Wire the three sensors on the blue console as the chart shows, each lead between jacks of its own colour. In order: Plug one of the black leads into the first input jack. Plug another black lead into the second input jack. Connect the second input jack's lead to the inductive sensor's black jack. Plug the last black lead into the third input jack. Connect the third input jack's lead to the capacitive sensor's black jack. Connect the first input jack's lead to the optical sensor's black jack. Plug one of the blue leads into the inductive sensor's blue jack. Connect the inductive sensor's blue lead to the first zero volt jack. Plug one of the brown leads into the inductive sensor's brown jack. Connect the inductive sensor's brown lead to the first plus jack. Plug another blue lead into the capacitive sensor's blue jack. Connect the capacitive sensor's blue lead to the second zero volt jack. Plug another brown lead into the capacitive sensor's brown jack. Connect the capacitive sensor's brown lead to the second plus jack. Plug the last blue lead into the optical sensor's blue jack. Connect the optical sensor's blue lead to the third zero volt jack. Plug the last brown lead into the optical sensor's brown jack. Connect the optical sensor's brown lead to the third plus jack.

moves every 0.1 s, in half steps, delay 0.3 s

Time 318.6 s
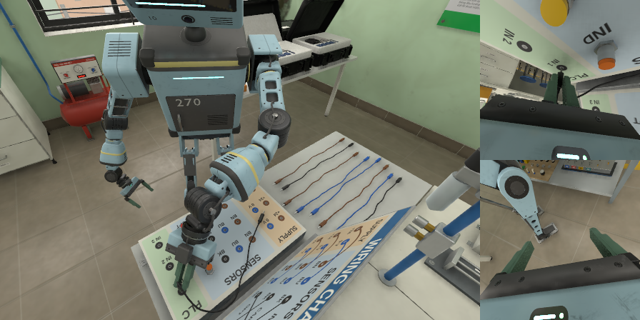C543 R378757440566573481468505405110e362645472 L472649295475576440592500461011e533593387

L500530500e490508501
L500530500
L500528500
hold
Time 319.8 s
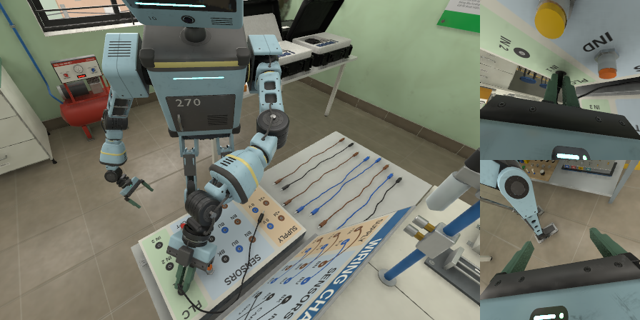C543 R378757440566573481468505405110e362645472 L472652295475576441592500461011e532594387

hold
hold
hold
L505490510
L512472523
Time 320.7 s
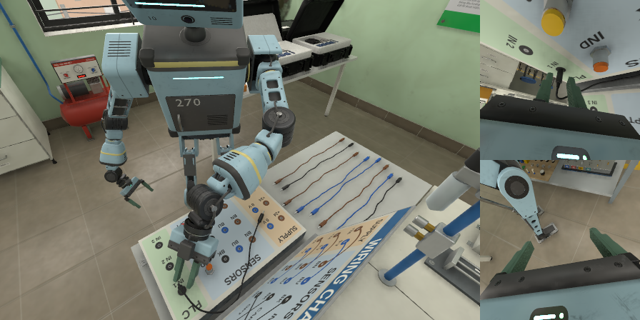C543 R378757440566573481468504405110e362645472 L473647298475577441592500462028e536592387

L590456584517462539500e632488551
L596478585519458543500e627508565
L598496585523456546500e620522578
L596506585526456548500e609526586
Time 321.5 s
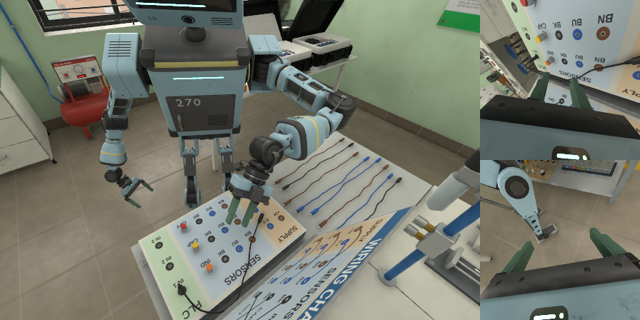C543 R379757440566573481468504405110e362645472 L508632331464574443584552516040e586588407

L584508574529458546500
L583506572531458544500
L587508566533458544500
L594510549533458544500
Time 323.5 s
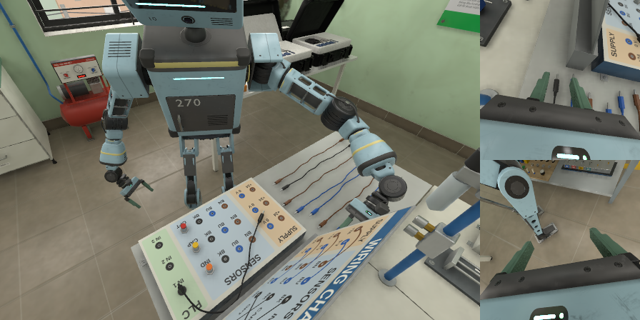C543 R378757440566573481468505405110e361645472 L589658329439564454440499580040e597602424

L500520500498496500487
L498538500498492500500
L498544500500494500500
L500534498
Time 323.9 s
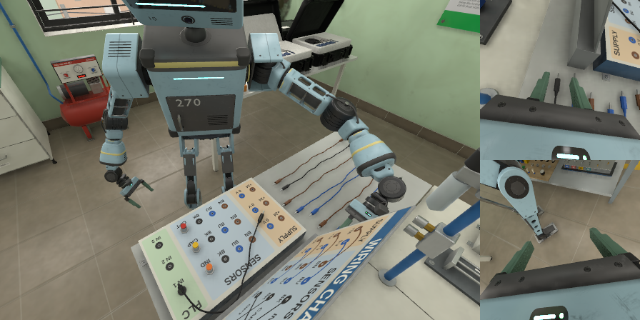C543 R378757440566573481468504405110e361645472 L589659329439565454439500579040e597602424

L500524500500498500500
L500512500
L500506500500500500473
hold
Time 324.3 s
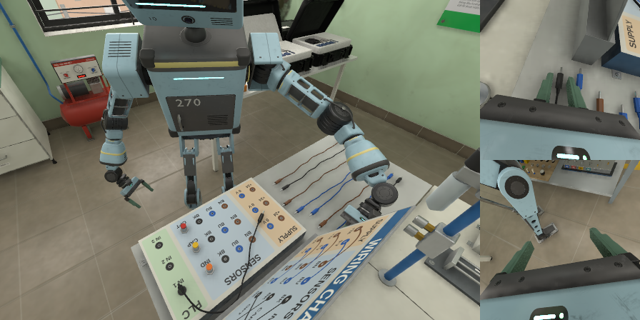C543 R379757440566573481468505405110e361645472 L589667329441564451436500577027e596606424

hold
hold
hold
hold
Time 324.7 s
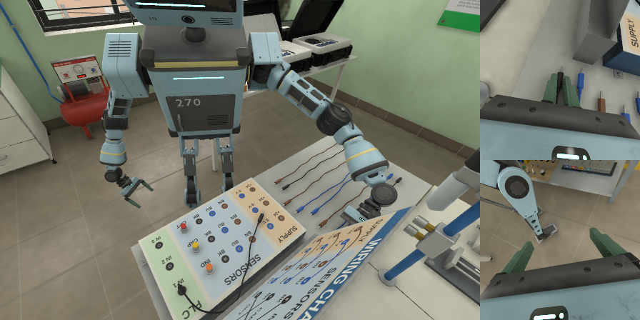C543 R378757440566573481468504405110e361645472 L589667329441564450436500577012e595607424

L494482506
L489456511
L485428515496504494500e543454543
L476418524489510491500e544448551
L468418530487514487500
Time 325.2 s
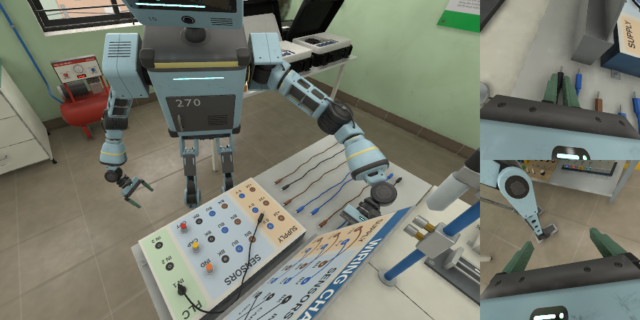C543 R379757440566573481468505405110e361645472 L588665329441564451436500577011e596606425

L462422533487514485500
L458426535485516485500
L455426537485518485500
L453428538485518483500
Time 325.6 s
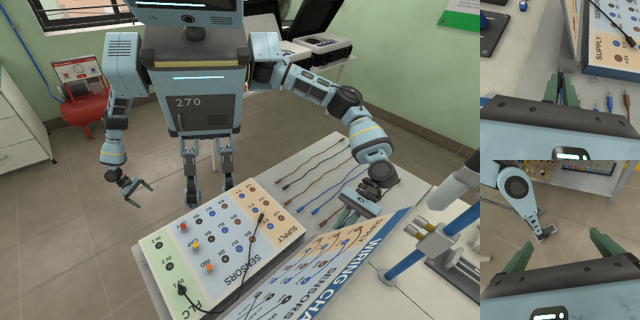C543 R378757440566573481468504405110e362645472 L583648335443565450442511581011e605596436

L453430538483518481500
L455430537483520481500
L453428538483522481500
L453430538482522479500
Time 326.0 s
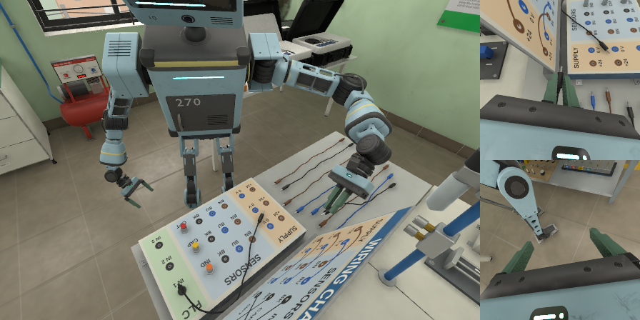C543 R378757440566573481468504405110e362645472 L572630344446567449457531585011e612587449

L453430538482522477500
L453430538482522477500
L450430536480524477500
L446434534480524477500
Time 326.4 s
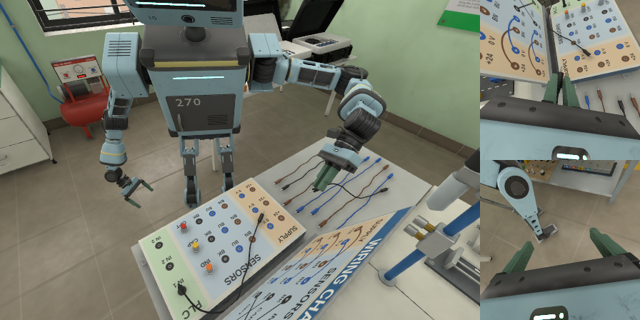C543 R378757440566573481468504405110e362645472 L563616351448568448474546585011e613583453

L440438534482524475500e499480492
L432446531482524475500e497480480
L426452525482526475500
L419460520482526475500
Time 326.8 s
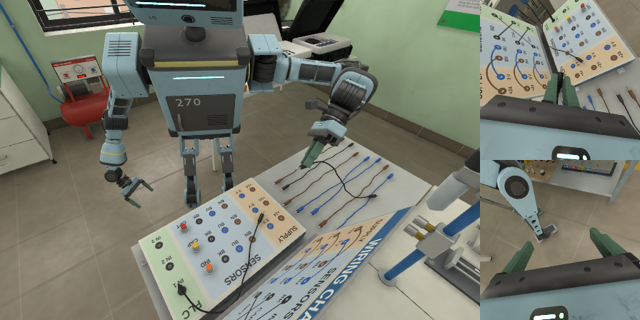C543 R379757440566573481468504405110e362645472 L552602359452569446498561580011e614579456

L417470518482526475500
L415474516482526473500
L411478512482526473500e472480422
L408482507482526473500e462472415
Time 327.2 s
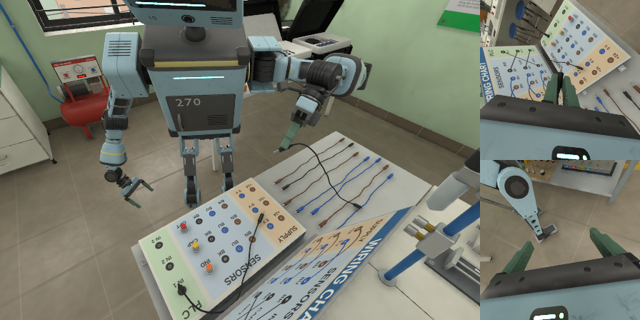C543 R378757440566573481468505405110e362645472 L535592365455571446525569568011e612576449

L408484501484528473500e455472411
L411488492484526473500e443468410
L410494482484526473500
L414496472484526473500
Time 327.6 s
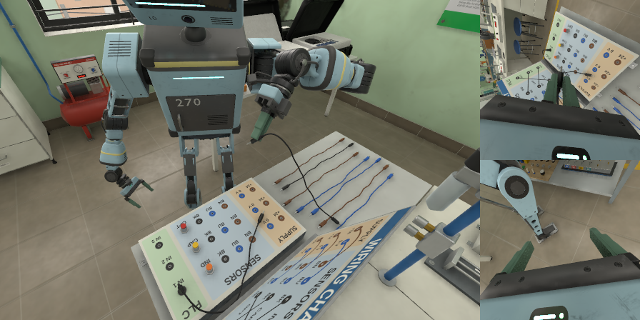C543 R378757440566573481468504405110e362645472 L515587367459572444551569551011e606571432

L417502464484526475500
L422506453486526475500
L424508447486526475500e422478442
L428510443486526475500
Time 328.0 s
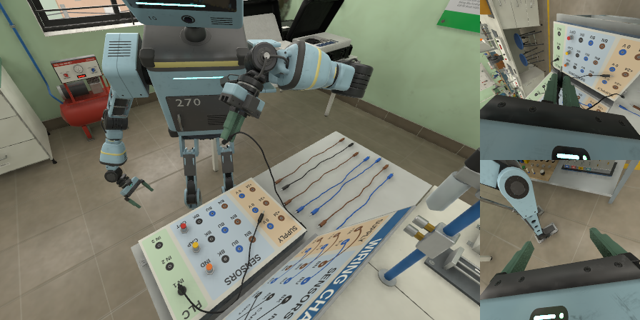C543 R378757440566573481468505405110e362645472 L494586361463574443575559528011e588564409

L432512441486524475500
L442512444488522479500
L450512447489520483500
L460514451491516485500
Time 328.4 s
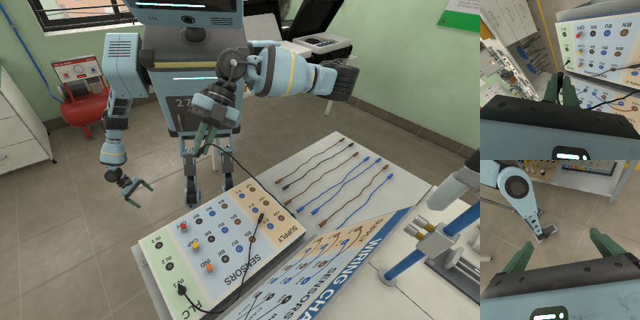C543 R378757440566573481468505405110e361645472 L480588351466575443588547510011e575561399

L466512452493514484500
L470512452493514486500
L474514452493514486500e463498489
L478520451493514486500e461498489
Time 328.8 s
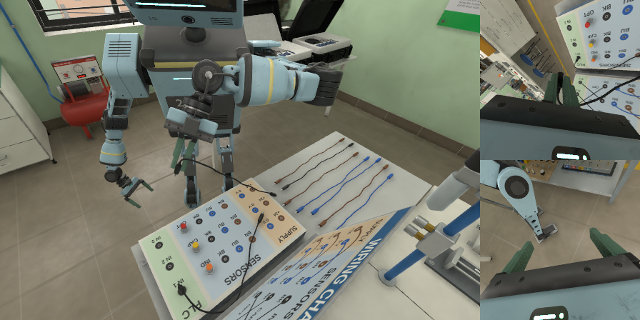C543 R378757440566573481468505405110e361645472 L469591340469575442594534494011e561561392

L480522451493514486500
L483532455495512488500
L485540459493512488500
L489558461493514486500
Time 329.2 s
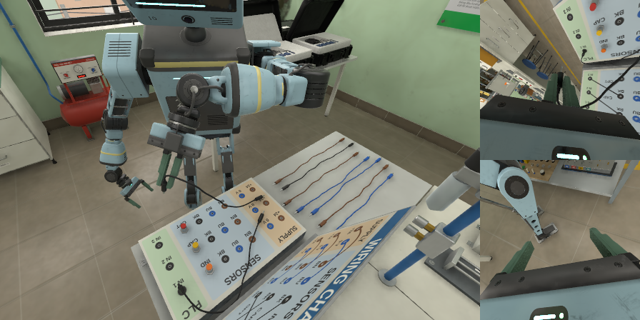C543 R378757440566573481468505405110e362645472 L463595328471576442596522481011e550561389

L491572463493516484500
L496582468493516482500e475534492
L498588474493516484500e479534493
L500588478495512488500
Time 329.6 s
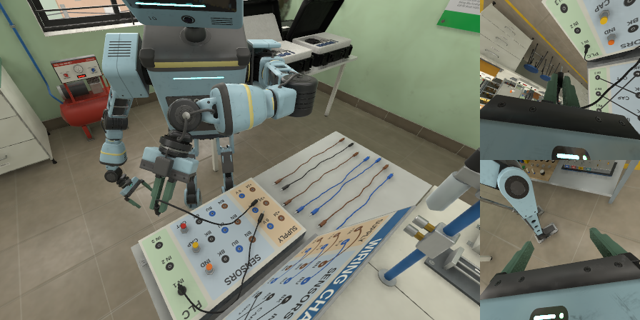C543 R378757440566573481468505405110e362645472 L461605320473576441595513472011e545566387

L503592482497508492500
L501592482
L501588482
L501576486e484538501
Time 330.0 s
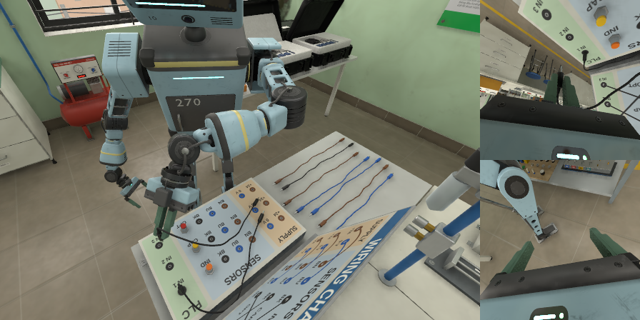C543 R378757440566573481468505405110e362645472 L460627313475577441592500461011e540577386

L501556490
L500528494
L502510498
hold
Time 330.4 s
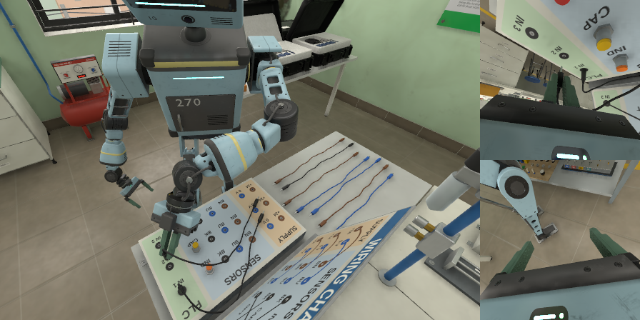C543 R378757440566573481468504405110e362645472 L460643310475576441592500461011e536586386

hold
hold
hold
L500512500
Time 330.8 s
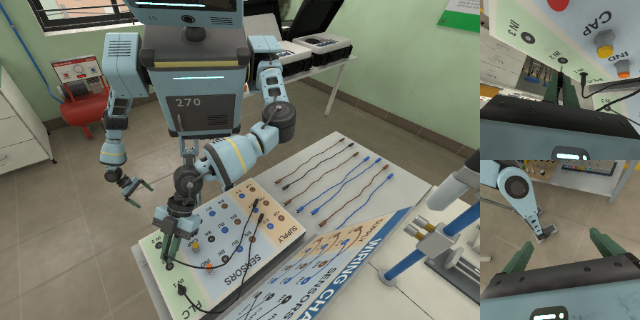C543 R378757440566573481468504405110e362645472 L460644310475577441592500461011e536587386

L500524498
L498524498
L498516500
hold
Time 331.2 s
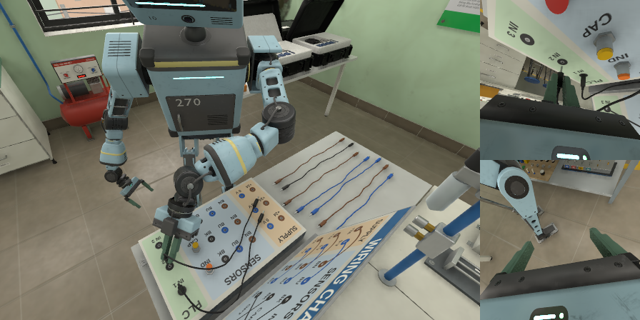C543 R378757440566573481468504405110e362645472 L460646310475577441592500461011e536587386

hold
hold
L500512500
L500522500
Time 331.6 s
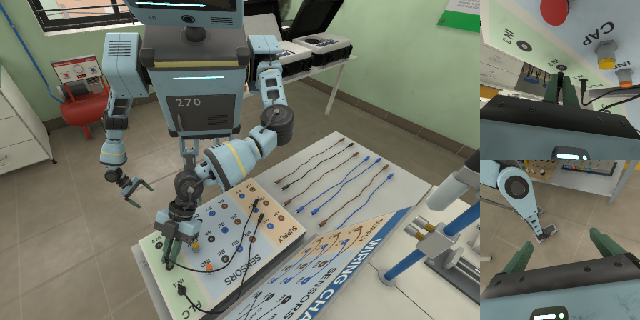C543 R379757440566573481468504405110e362645472 L460649310475576440592500461011e535590386

L500530500
L500530502
L500530500
L500520500
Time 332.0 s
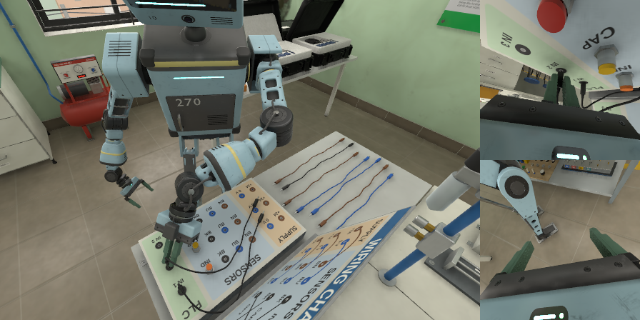C543 R378756440566573481468504405110e362645472 L460651310475576440592500461011e535591387

L500510500
L500500500
L500498500
hold
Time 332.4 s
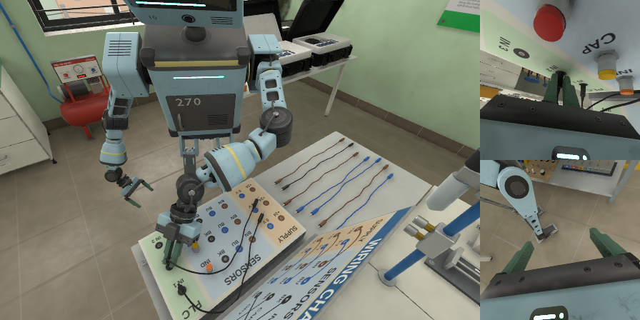C543 R379757440566573481468504405110e362645472 L460652310475575439592500461011e535592387

hold
L500498502500500500517
hold
hold
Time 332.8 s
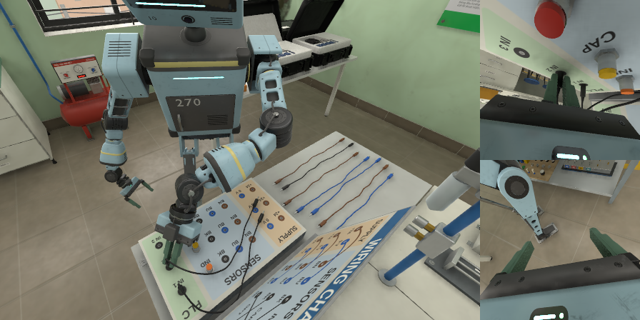C543 R379757440566573481468505405110e362645472 L460652310475576441592500461011e535592386

hold
L502492506
L509474519e524476498
L521460543504500494500e542458499
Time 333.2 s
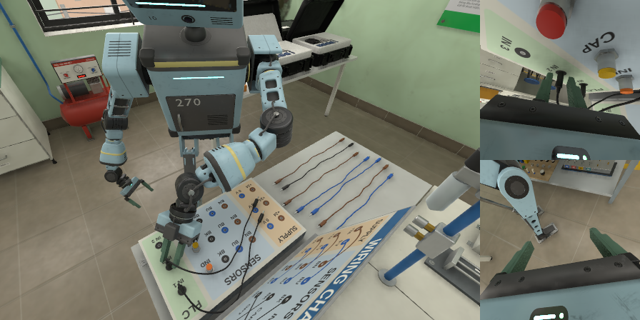C543 R378757440566573481468504405110e362645472 L460652310475576441592500461028e535592387

L537452568513502485500e550446500
L548456587522506476512e548442503
L555462594530508468500e534438504
L550476587530508468500
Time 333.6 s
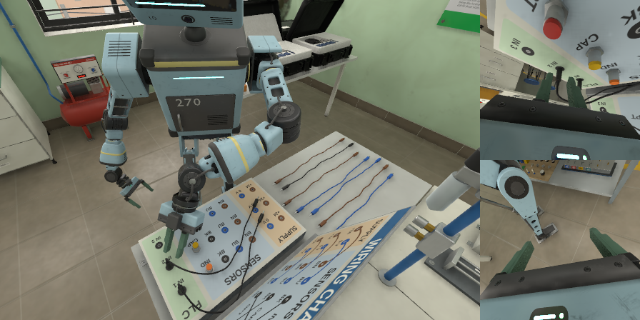C543 R379757440566573481468505405110e362645472 L463646316477578442592498461028e540587386

L539484565524506476500
L525490540515504487500
L511496517508502493500
hold
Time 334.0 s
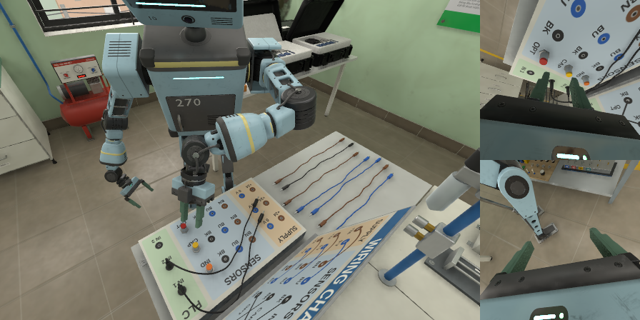C543 R379757440566573481468504405110e362645472 L474638335492591459588487455040e548575387

hold
hold
B500499501
B500495504
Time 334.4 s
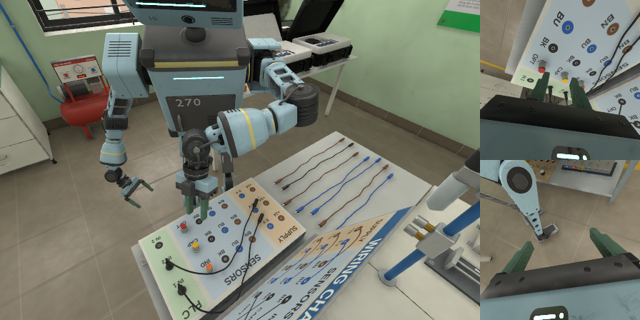C543 R378757440566573481468504405110e362645472 L477637338496593463587485453040e549573387

B501490509
B502485515
B503480519
B504475523
B504471527
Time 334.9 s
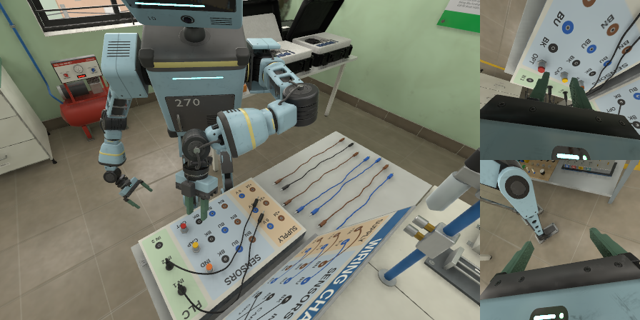C543 R376756438566573482469504405110e358645468 L477637338497593463588485455040e548573389

B504468529
B505466531
B506465533
B505464533
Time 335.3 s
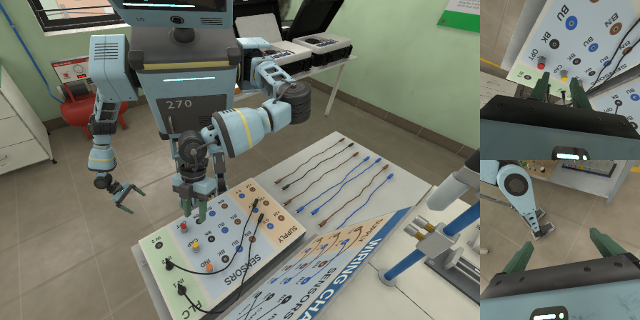C543 R369756429567573486475504403110e350645460 L476637336499593463591485460040e544573391

B505464533
B505465533
B505467531
B505470528
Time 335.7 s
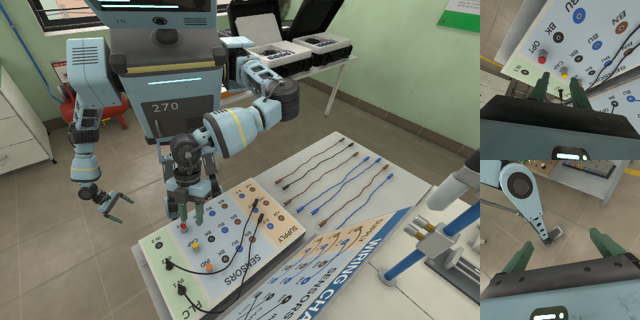C543 R359757415568573493485505401110e337645444 L474637333503593463594485469040e537573394

B504473526
B503476522
B502480518
B502485513
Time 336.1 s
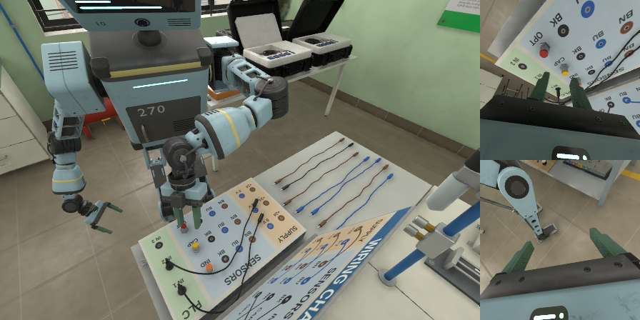C543 R351757401569573500494505400110e326645427 L473637330506593464596485478040e530573397

B501491509
hold
hold
hold
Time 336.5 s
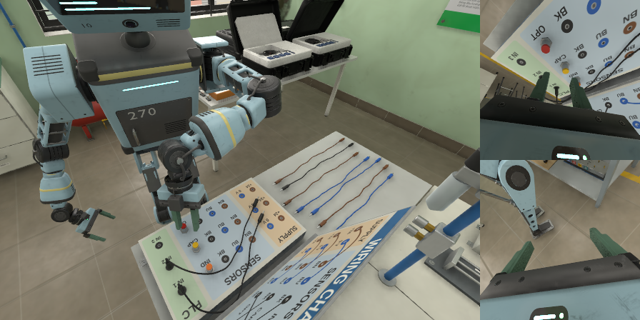C543 R346757392569573503500505400110e320645417 L472637328508593464598485484040e525573398

hold
hold
hold
hold
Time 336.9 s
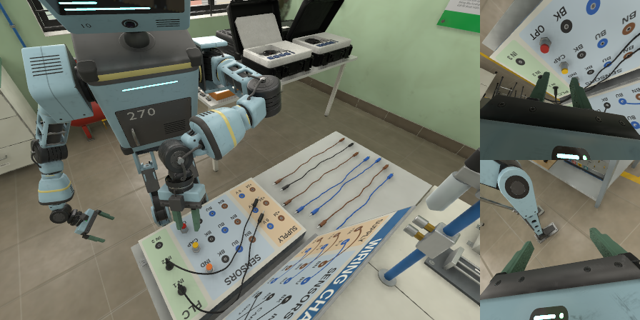C543 R346756391568573504501504400110e320645416 L473637328508593464598485484040e525573398

L519498513508502497500
L540498525516504493500
L561496540527506488500
L576498553539510485500
